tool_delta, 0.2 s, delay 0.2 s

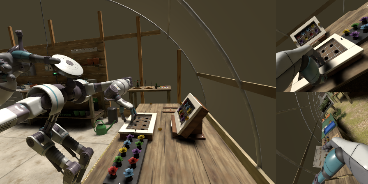R -302 -26 385, 95 17 -25, -28 22 -93, 119, tips 21 -14 152, 33 129 154, 9 130 155. L -94 378 929, 6 100 1, -97 6 22, 34, tips 22 -29 153, 34 -84 155, 9 -84 155. Base. Camera 445, -1 18 98, 100 6 0

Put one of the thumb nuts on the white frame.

R500500500t500500500i500500500m500500500 L500500500500500500512t500504500i500493500m500493500
